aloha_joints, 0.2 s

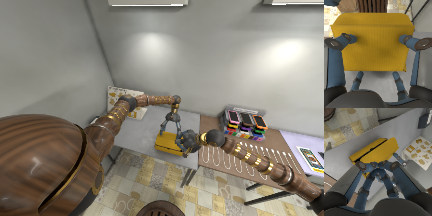R joints 43 61 -100 127 56 -62 51, 516 97 1025, 13 60 -79, 80 40 44, 6, tips 0 -12 180, 13 0 180, 0 13 179, -13 0 179. L joints 32 74 -104 65 109 -100 -1, 622 198 931, -64 -11 -76, -65 61 46, 159, tips 0 90 179, 90 0 179, 0 -89 179, -90 0 179. Torso joints 448. Base. Head 25 42. Camera 114 36 1699, 67 31 -67, 42 -91 0
[0.555, 1.284, -1.810, 1.140, 1.900, -1.741, -0.009, 0.81, 0.000, 0.090, 0.179, 0.090, 0.000, 0.179, 0.000, -0.089, 0.179, -0.090, 0.000, 0.179, 0.753, 1.067, -1.751, 2.211, 0.979, -1.077, 0.897, 0.03, 0.000, -0.012, 0.180, 0.013, 0.000, 0.180, 0.000, 0.013, 0.179, -0.013, 0.000, 0.179, 0.448, 0.000, 0.000, 0.000, 0.437, 0.734]

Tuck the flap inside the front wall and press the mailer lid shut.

[0.555, 1.284, -1.811, 1.141, 1.900, -1.740, -0.009, 0.82, 0.000, 0.090, 0.179, 0.090, 0.000, 0.179, 0.000, -0.089, 0.179, -0.090, 0.000, 0.179, 0.708, 1.031, -1.735, 2.266, 0.842, -1.217, 1.129, 0.02, 0.000, -0.012, 0.179, 0.012, 0.000, 0.179, 0.000, 0.012, 0.179, -0.012, 0.000, 0.179, 0.448, 0.000, 0.000, 0.000, 0.437, 0.734]
